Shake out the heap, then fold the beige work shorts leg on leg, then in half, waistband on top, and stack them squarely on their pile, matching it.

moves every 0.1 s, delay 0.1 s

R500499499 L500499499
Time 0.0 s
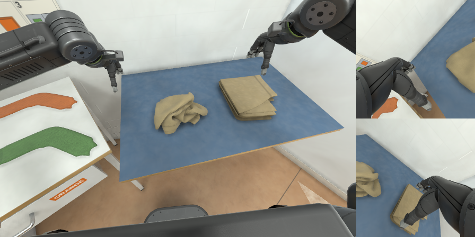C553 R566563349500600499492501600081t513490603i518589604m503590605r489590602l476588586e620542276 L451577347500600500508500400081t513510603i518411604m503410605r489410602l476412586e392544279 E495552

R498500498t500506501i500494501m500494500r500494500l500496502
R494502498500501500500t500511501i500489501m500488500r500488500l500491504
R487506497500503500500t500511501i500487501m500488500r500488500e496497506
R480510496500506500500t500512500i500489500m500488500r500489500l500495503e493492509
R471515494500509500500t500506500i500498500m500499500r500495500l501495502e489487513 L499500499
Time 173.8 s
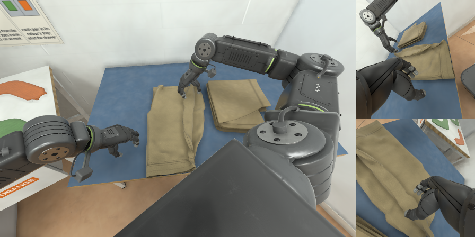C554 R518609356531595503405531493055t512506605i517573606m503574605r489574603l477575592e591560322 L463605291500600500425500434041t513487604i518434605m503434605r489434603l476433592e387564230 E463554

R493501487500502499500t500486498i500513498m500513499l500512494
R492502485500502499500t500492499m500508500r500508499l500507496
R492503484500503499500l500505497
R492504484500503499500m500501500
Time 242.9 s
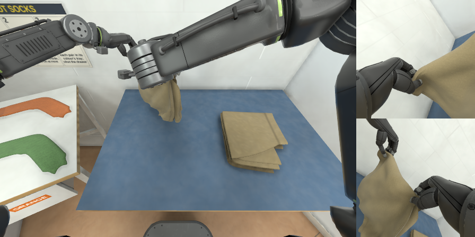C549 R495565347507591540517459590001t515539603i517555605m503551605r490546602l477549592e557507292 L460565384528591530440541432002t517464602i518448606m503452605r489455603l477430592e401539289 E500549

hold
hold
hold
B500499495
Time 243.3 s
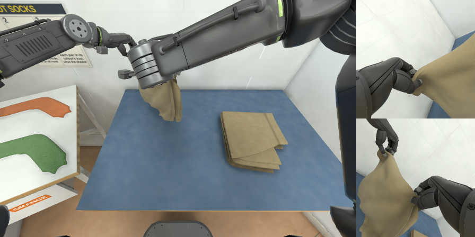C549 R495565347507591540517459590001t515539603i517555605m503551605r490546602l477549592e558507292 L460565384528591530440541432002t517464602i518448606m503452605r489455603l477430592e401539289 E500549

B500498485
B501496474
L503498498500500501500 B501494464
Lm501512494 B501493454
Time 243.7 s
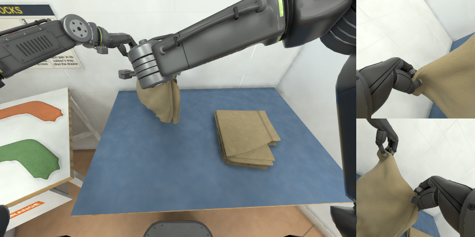C549 R495565348508591540517459590001t515539603i517555605m503551605r490546602l477549592e559507292 L460565384528591530440541432002t517464602i518448606m503452605r489455603l477430592e401539289 E500549

B501492445
Ri500475489 B501490437
B501489431
B501488427
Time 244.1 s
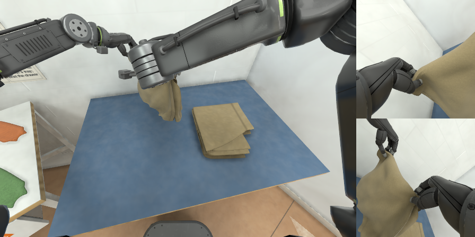C549 R495565347507591540517459590000t515540602i515555605m503551605r490546602l477549592e556507293 L460565384527591530439540431001t518464602i518448606m505452605r489455603l477430592e399539286 E500549

Rr500498499 Lr500501500 B501488424
B501488423
L501498498 B501488423
B501488426
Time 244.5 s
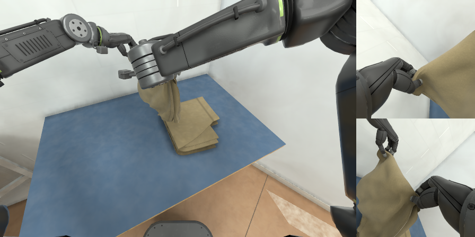C549 R495565347507591540517459590000t516542602i514556605m503551605r490545601l477549592e555507293 L460565384527592530439540431001t518464602i518448606m505452605r489456603l477430592e398539286 E500549

B501489429
B501490434
B501491441
B501492450
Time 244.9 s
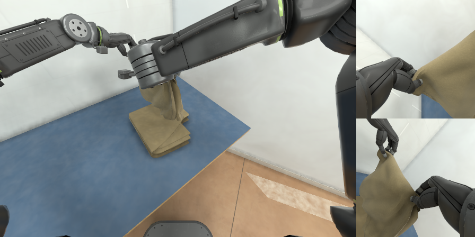C549 R495565347507591540517459590000t516542602i514556605m503551605r490545601l477549592e557507292 L460565384527592530439540431001t518464602i518448606m505452605r489456603l477430592e400539289 E500549

B500494459
L500499498 B500495469
B500497480
B500499491
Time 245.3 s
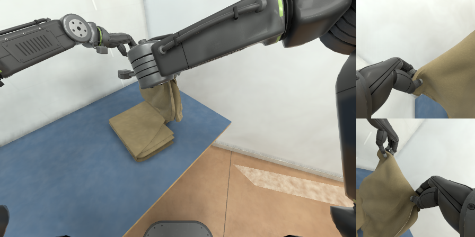C549 R495565347507591540517459590000t516542602i514556605m503551605r490545601l477549592e556507292 L460565384527592530439540431001t519464602i518448606m505452605r489456603l477430592e400539288 E500549

hold
hold
hold
hold
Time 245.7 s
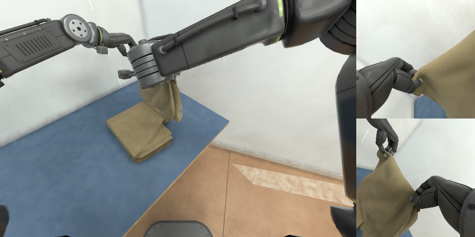C549 R495565347507591540517459590000t516542602i514556605m503551605r490545601l477549592e558507292 L460565384527591530439540431001t519464602i518448606m505453605r489456603l477430592e401539289 E500549

hold
hold
hold
hold
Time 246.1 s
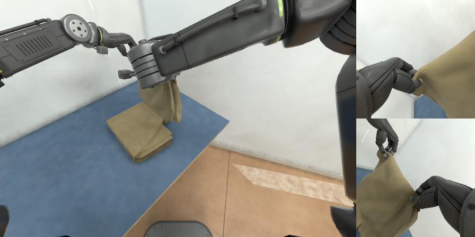C549 R495565347507591540517459590000t516542602i514556605m503551605r490545601l477549592e558507292 L460565384527591530439540431001t519464602i518448606m505453605r489456603l477430592e401539289 E500549

hold
hold
hold
hold
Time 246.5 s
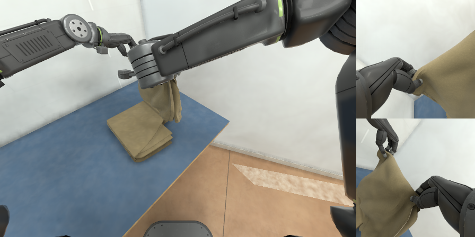C549 R495565347507591540517459590000t516542602i514556605m503551605r490545601l477549592e558507292 L460565384527591530439540431001t519464602i518448606m505453605r489456603l477430592e401539289 E500549

hold
hold
hold
hold
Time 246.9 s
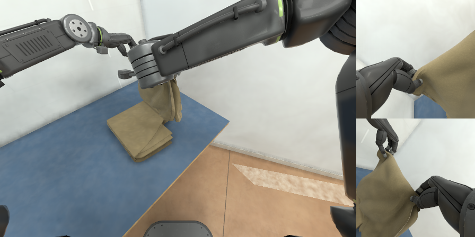C549 R495565347507591540517459590000t516542602i514556605m503551605r490545601l477549592e558507292 L460565384527591530439540431001t519464602i518448606m505453605r489456603l477430592e401539289 E500549

hold
hold
hold
hold
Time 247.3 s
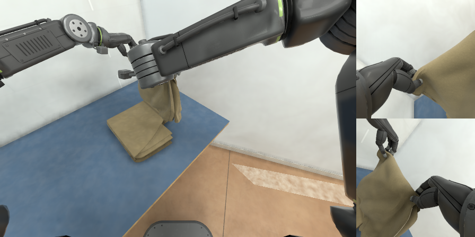C549 R495565347507591540517459590000t516542602i514556605m503551605r490545601l477549592e558507292 L460565384527591530439540431001t519464602i518448606m505453605r489456603l477430592e401539289 E500549

hold
hold
hold
hold
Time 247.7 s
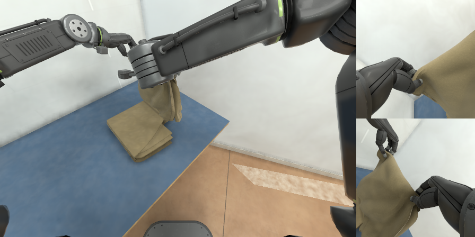C549 R495565347507591540517459590000t516542602i514556605m503551605r490545601l477549592e558507292 L460565384527591530439540431001t519464602i518448606m505453605r489456603l477430592e401539289 E500549

hold
hold
hold
hold
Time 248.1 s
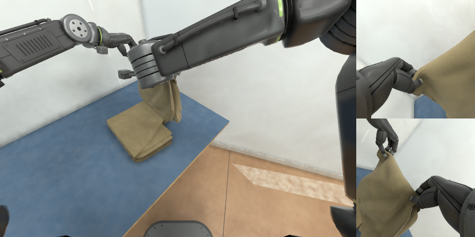C549 R495565347507591540517459590000t516542602i514556605m503551605r490545601l477549592e558507292 L460565384527591530439540431001t519464602i518448606m505453605r489456603l477430592e401539289 E500549

hold
R502500501 L502499501
R504500504e498497498 L504500504
R507501510e498495496 L508501510
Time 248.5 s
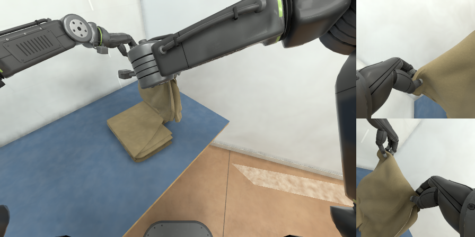C549 R495565348507591540517459590000t516542602i514556605m503551605r490545601l477549592e558507292 L460565384527591530439540431001t519464602i518448606m505453605r489456603l477430592e401539289 E500549

R510502516e501497498 L511502515501500499500
R512503520e504503502 L512502520
R513503523500499500500 L513503523
R514503523 L514502524502501500500
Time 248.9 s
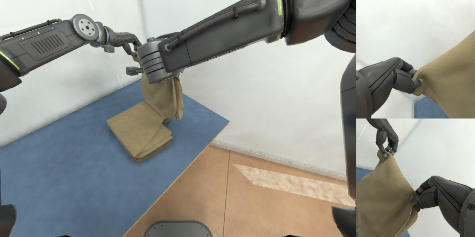C549 R498566354507591540517459590000t516542602i514556605m503551605r490545601l477549592e558506292 L463566390528591530440541432001t519464602i518448606m505453605r489456603l477430592e406540294 E500549

R514503523 L515503524
R513503523 L515502524502500499500
R513503523 L514503523
R513502522 L513503522501500499500
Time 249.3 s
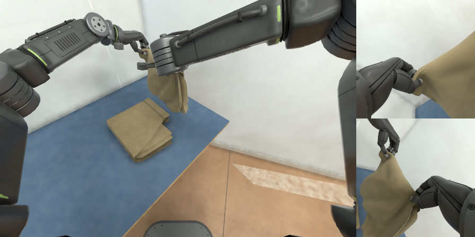C549 R502568363507592540516460590000t516542602i514556605m503551605r490545601l477549592e561509293 L468567400529591531439542433001t519464602i518448606m505453605r489456603l477430592e416544300 E500549

R512503520 L512502520
R510502515501499500500 L510502515502500500500
R507501510 L508501509
R504500504 L504500503501500500500
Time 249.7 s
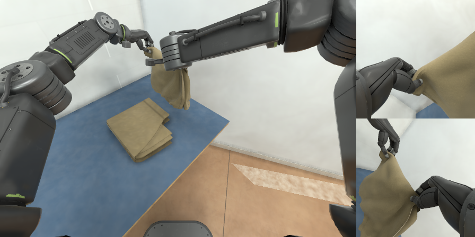C549 R506569369507591540515460590000t516542602i514556605m503551605r490545601l477549592e563512295 L472569407529590532439543434001t519464602i518448606m505452605r489456603l477430592e429547305 E500549

hold
hold
hold
hold
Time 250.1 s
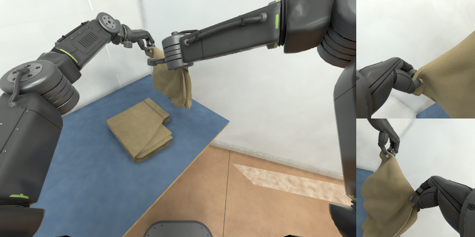C549 R507569370507591540515459590000t516542602i514556605m503551605r490545601l477549592e563513296 L472569408530590532439544434001t519464602i518448606m505452605r489456603l477430592e432547307 E500549

hold
hold
hold
hold
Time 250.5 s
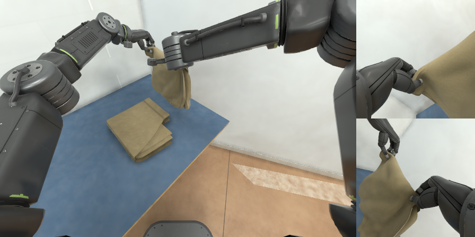C549 R507569371507591540515459590000t516542602i514556605m503551605r490545601l477549592e563513296 L472569408529590532439544434001t519464602i518448606m505452605r489456603l477430592e432547307 E500549

R500500498 L500500495
R499502497 L499502495
R497506496499500501500 L498506494
R496509495 L496509493
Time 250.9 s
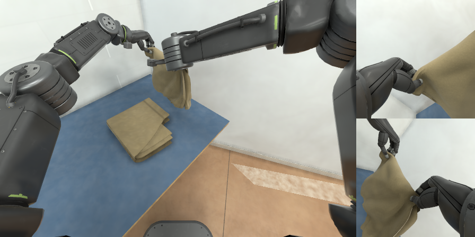C549 R506570370507591540515459590000t516542602i514556605m503551605r490545601l477549592e563513296 L472570407529590532439544434001t519464602i518448606m505452605r489456603l477430592e431547306 E500549

R494514493 L494514490499500501500
R492517491498501500500 L492517489
R489520488 L490520487498500501500
R487521487498500500500 L488521486498500501500e482506494
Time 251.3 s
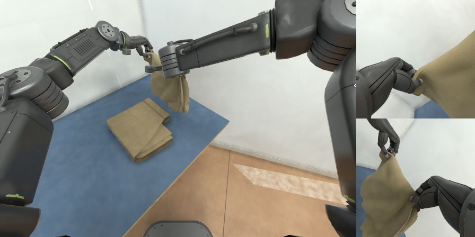C549 R504575368506592539515461591000t516542602i514556605m503551605r490545601l477549592e562515297 L470575405528590532439543433001t519464602i518448606m505452605r489456603l477430592e426550305 E500549

R486522486498500501500 L487520484498500501500
R486521485498500502500 L486519484
R486519484498500502500 L485519483499500501500
R485518483498499502500 L484518482498500501500
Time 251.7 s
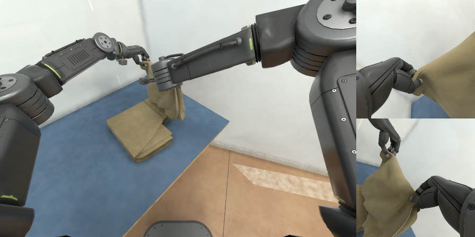C549 R499583364505593536516463592000t516542602i514556605m503551605r490545601l477549592e558519299 L465583401527591530439541432001t519464602i518448606m505452605r489456603l477430592e418552302 E500549

R484517482e486507503 L484518482498500502500
R484518482498499502500 L484517482
R484518483 L484518482498501501500
R484518483498500502500 L484518483498501501500
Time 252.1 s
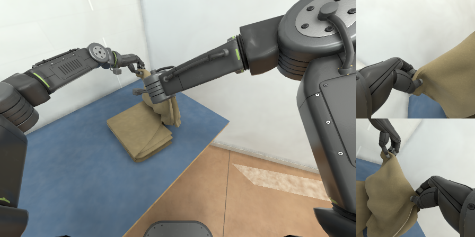C549 R493589358503594534516466593000t516542602i514556605m503551605r490545601l477549592e554521301 L459590395526592529438538432001t519464602i518448606m505453605r489456603l477430592e410554298 E500549

R485519484498500503500 L485519484498500502500
R485520484498499503500 L486519484498500502500
R486519484498499503500 L486519484e488505491
R486520484498499502500e493523508 L486519483498500501500
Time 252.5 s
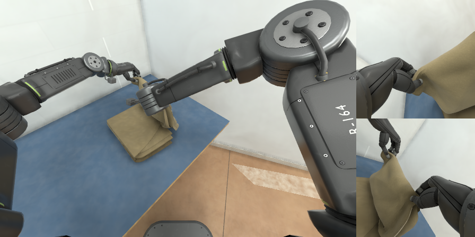C549 R487596353500595532516468593000t517542602i513556605m503551605r490545601l477549592e549525302 L453597390524593527437536431001t519464602i518448606m505453605r489456603l477430592e404556293 E500549

R486520484498500502500e496528509 L485519483498500502500
R486520485498500502500e497534510 L485520484498500502500
R485520485498499503500e496533508 L485520484498500502500
R485520484498499503500e492527505 L486519484498501501500
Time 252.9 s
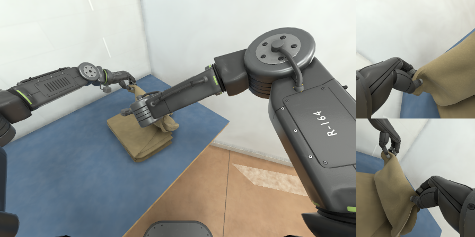C549 R481604348498595530516471594000t517542602i513556605m503551605r490545601l477549592e547534305 L447604384522594525437533430001t519464602i518448606m505453605r489456603l477430592e399558290 E500549

R485520484498499503500 L485519484498500502500
R485519484498500503500 L485519484498500502500
R485518484498500503500 L485518484498500502500
R485518483498499503500 L485518483498500502500
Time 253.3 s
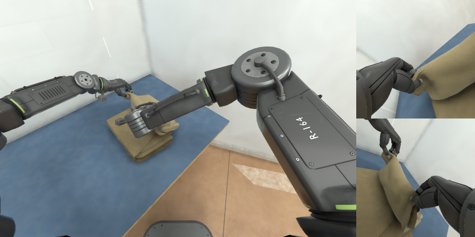C549 R476610343495596528516473595000t517542602i513556605m503551605r490545601l477549592e544542307 L442610380520595523436531430001t519464602i518448606m505453605r489456603l477430592e395560286 E500549

R485518483498499504500 L485518483497500502500
R485518483498499505500 L484518483497500502500
R485518483498499505500 L485518483497501502500
R484517483498499505500 L484517483498501502500
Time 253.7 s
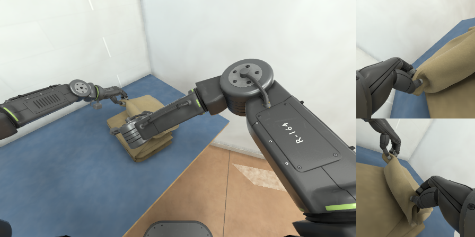C549 R470617337490596525516477596000t517542602i513556605m503551605r490545601l477549592e540547307 L436618374518596520435527429001t519464602i518448606m505453605r489456603l477430592e392562281 E500549

R484517483497499505500 L484516482498500502500
R484517482497499505500 L483515483498500502500
R484515483498499504500 L484515483497500502500
R485514484 L485514485
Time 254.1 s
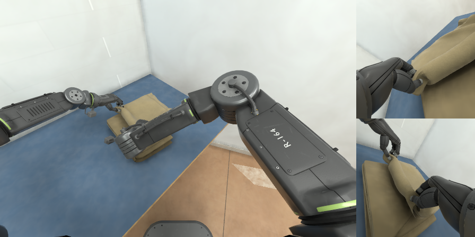C549 R464624331484596522516481597000t517542602i513556605m503551605r490545601l477549592e536553306 L430624368516597518434524428001t519464602i518448606m505452605r489456603l477430592e389564277 E500549

R488511486e485507495 L488512486498500501500
R490509488500500501500e486502495 L490508488499500501500
R493505492 L493505491
R496503494 L496503494499500501500
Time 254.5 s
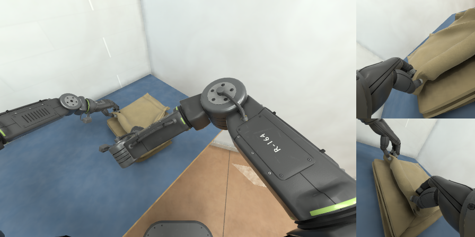C549 R459628327482596522516481597000t517542602i513556605m503551605r490544601l477549592e531557304 L425628364515598516434522428001t519464602i518448606m505452605r489456603l477430592e387566274 E500549

hold
R500500498
hold
hold
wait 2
